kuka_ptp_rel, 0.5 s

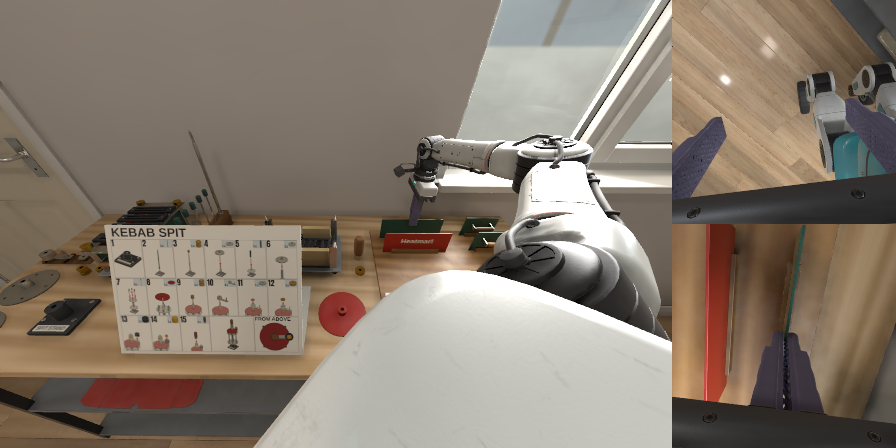R joints 42 92 -57 60 -81 78 -70, 297 -729 86, 0 -1 -100, 61 -79 0, 3. L joints 12 127 26 129 -37 92 -135, 248 279 365, 0 0 -100, 0 -100 0, 128. Torso joints 337. Base. Head -52 38. Camera 123 -68 560, 49 -62 -61, -79 -61 0

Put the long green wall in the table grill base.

R: PTP_REL {A1 4.11, A2 1.46, A3 7.47, A4 0.83, A5 -5.20, A6 10.38, A7 0.68}
R: GRIP(0.4)
L: PTP_REL {A1 0.07, A2 -0.08, A3 -0.06, A4 0.03, A5 -0.04, A6 0.03, A7 0.00}
